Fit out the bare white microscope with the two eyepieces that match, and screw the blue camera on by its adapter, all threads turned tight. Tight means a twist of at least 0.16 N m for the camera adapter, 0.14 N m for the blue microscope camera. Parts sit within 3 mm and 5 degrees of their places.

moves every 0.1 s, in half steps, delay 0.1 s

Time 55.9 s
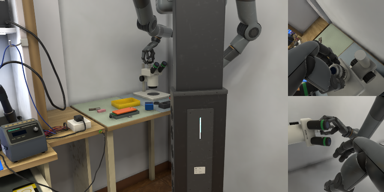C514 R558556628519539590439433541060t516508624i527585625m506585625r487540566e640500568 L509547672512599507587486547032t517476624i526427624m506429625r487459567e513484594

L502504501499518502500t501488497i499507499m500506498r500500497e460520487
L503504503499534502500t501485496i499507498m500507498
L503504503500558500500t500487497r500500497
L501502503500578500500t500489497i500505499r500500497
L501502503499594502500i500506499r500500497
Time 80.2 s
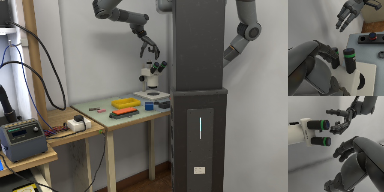C514 R558556628518539590439433541060t516508624i527585625m506585625r487540566e640500568 L508536655489599503401489504086t517505624i528402625m506402624r487460566e456464587

L504500399500420491500
L505506398499422493500
L506522396499424493500
L508540397501428492500
L506560405501436494500
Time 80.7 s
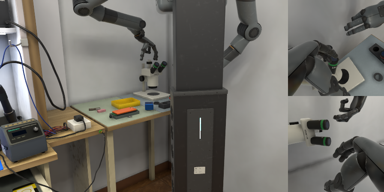C514 R558556628519539590439433541060t516508624i527585625m506585625r487540566e640500568 L507537628495600497422494437087t517505624i528402625m506401624r487460566e438462556

L506576415502446496500
L504586425503450499500
L502592431503452499500
L502598431503454499500
L500598430502456501500
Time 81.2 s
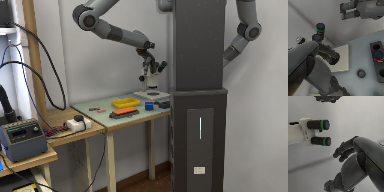C514 R558556628519539590439433541060t516508624i527585625m506585625r487540566e640500568 L508557606500600498461498408087t517505624i528402625m506401624r487460566e447480522

L498598429502456501500
L499596432502456501500
L500584439502462501500
L502566451500470500500
L502542470500482500500
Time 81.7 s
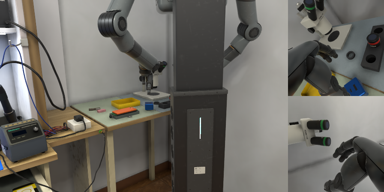C514 R558555628519539590439433541060t516508624i527585625m506585625r487540566e640500568 L507580587500600500499500400087t517505624i528402625m506401624r487460566e484490491

L503520488
hold
L502506501
Li500501500m500502500
L503514497t500496500i500505500m500505500
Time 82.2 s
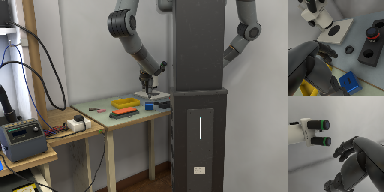C514 R558556628519539590439433541060t516508624i527585625m506585625r487540566e640500568 L507583586500600500502500400087t517505624i528402625m506402624r487460566e489490489

L501526492m500506500
L500536491t500496500i500504500m500505500
L500540491t500496500i500504500m500505500
L502540494t500496500i500504500m500505500
L502538496t500496500i500504500m500505500
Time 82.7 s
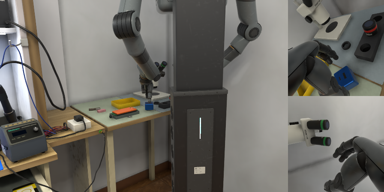C514 R558556628519539590439433541060t516508624i527585625m506585625r487540566e640500568 L506591584500600500502500400072t517498624i528410625m506410624r487460566e494492490

L503538499500504500500t500497500i500504500m500505500
L503538499500510500500t500496500i500504500m500505500
L502528501i500504500m500505500
L502514501t500496500i500504500m500505500
L504504500500498500500t500497500i500505500m500505500
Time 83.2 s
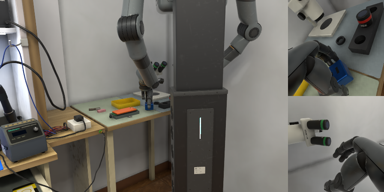C514 R558556628519539590439433541060t516508624i527585625m506585625r487540566e640500568 L506598584501600500498500400061t517494624i527415625m506417624r487460566e496494493

Lt500496500i500505500m500505500
L503504499499498502500t500496500i500505500m500505500
L503504499500498500500t500496500i500505500m500505500
L503504499500498500500t500496500i500505500m500505500
L503504499500498500500t499496500i500505500m500501500
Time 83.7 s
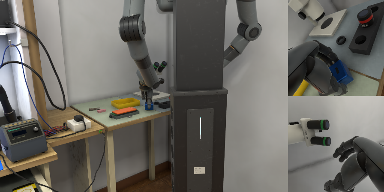C514 R558556628519539590439433541060t516508624i527585625m506585625r487540566e640500568 L506598584501600500500500400048t517488624i526423625m506425624r487460566e498494493

L503504499500498500500t499500500i499505500m500499500
L505504498500498500500i500501500m500501500
Lt501494499i500502499m500503499
Lt501488499i500504499m500506499r500500497
L503502499t502485498i500506499m500507498
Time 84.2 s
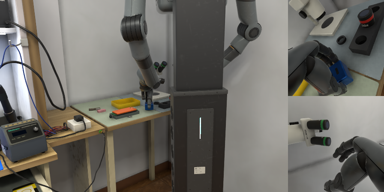C514 R558556628519539590439433541060t516508624i527585625m506585625r487540566e640500568 L506598583500600500501500400045t517487624i526426625m506426624r487460566e499494493

Lr500500497e468498504
Lt501486498i499508499m500508498r500500497
Lr500500497
Lr500500497
hold
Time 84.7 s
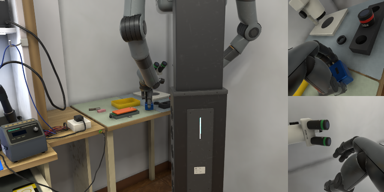C514 R558556628519539590439433541060t516508624i527585625m506585625r487540566e640500568 L506598583500600500501500400043t517486623i526427625m506427624r487460560e499494493

Lr500499497
L503502497
hold
L503502497r500499499
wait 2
L503474499500498500500
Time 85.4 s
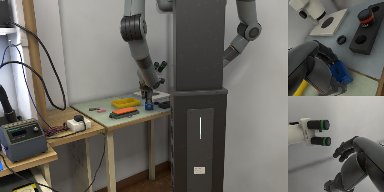C514 R558556628519539590439433541060t516508624i527585625m506585625r487540566e640500568 L506598583500600500501500400043t517486623i526427625m506427624r487458557e499494493

L502442501
L504426511500494500500e424474485
L505422524500488500500e438480493
L506414542500480500500
L507410555500476500500
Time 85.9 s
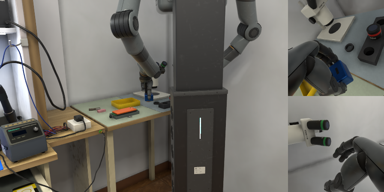C514 R558556628519539590439433541060t516508624i527585625m506585625r487540566e640500568 L506583586500600501507501400043t517486623i526427625m506427624r487458557e490490489

L505408559500474500500
L505408559498472499500
L504408561499472502500e504524530
L502410560499472502500e511528540
L502410560500472500500e512532549
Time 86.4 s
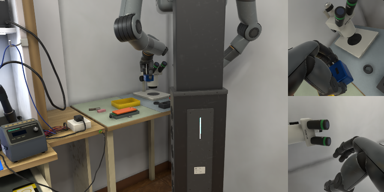C514 R558556628519539590439433541060t516508624i527585625m506585625r487540566e640500568 L507558602500600500530500405043t517486623i526427625m506427624r487458557e494495494

L505412559498472499500e488534567
L506412561498472499500e466536588
L506416568500470500500e466534605
L505428579500468500500e468530624
L508442588498466499500e477520634
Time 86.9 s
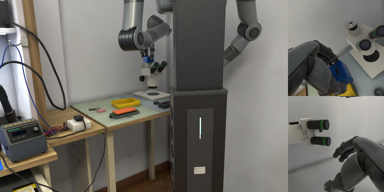C514 R558556628519539590439433541060t516508624i527585625m506585625r487540566e640500568 L507531621500600501557501418043t517486623i526427625m506427624r487458557e494507524

L508460602498464499500e484506637
L510478609498464499500e489492632
L508492612500464500500e496482620
L505498613500466500500e512478608
L506502612500466500500e525472598
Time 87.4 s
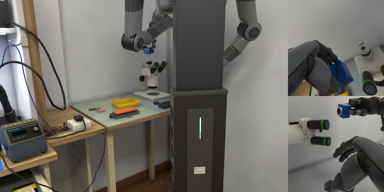C514 R558556628519539590439433542060t516508624i527585625m506585625r487540566e640500568 L508524649500600500581500441043t517486623i526427625m506427624r487458557e497505562

L509502606502468501500e526464590
L508502588502472501500e517464571
L506502568503480499500
L504504537503490499500
L502502512
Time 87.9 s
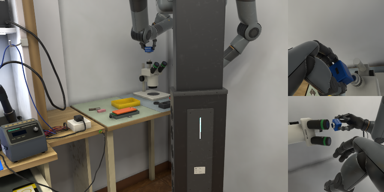C514 R558556629519539590439433542060t516508624i527585625m506585625r487540566e640500568 L508524672500600500593500464043t517486623i526427625m506427624r487458557e506496582

L502502501500500500500
hold
Lt502486499r500499499
hold
hold
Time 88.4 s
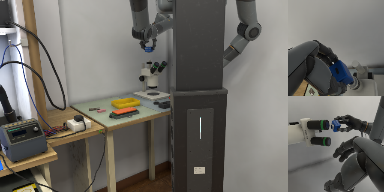C514 R558556628519539590439433541060t516508624i527585625m506585625r487540566e640500568 L508524672500600500593500464043t517486624i526427625m506427624r486457557e506495582

hold
L502504501
hold
hold
hold
